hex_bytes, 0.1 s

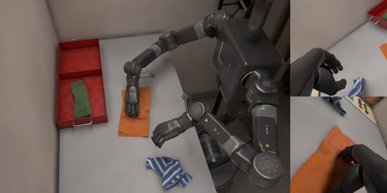R -47 1218 878, 1 100 -3, -2 -3 -100, 91, tips 15 -9 124, 21 97 125, 4 97 125, -12 97 121, -28 97 106. L 70 1041 590, -20 98 -5, 95 21 24, 21, tips 15 -28 124, 21 -64 125, 4 -65 125, -12 -65 122, -28 -67 109. Base. Camera 1234, 0 79 62, 100 0 0

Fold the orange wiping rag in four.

80A80F80280080080019380485F8128017D78017FF7E78018007CE8018037CE80F800800800800800800C71800800800800800800800800800800800800800800800800800800
